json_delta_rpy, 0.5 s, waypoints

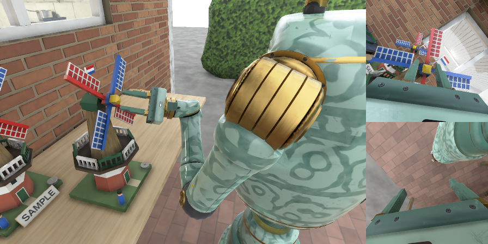R 132 -319 808, -1 1 -100, 0 100 1, 110. L 476 142 1133, 72 65 27, 32 -64 70, 40. Base. Camera 3 523 1402, 48 -71 -51, -83 -56 -1

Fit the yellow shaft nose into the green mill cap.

{"right": {"position": {"x": -0.2, "y": 0.2, "z": 0.1}}, "left": {"position": {"x": -67.6, "y": 41.5, "z": -42.9}, "rotation": {"roll": 0.0, "pitch": -0.1, "yaw": 0.2}}, "base": {"forward": -0.1, "left": 0.0, "turn_left": 0.0}}
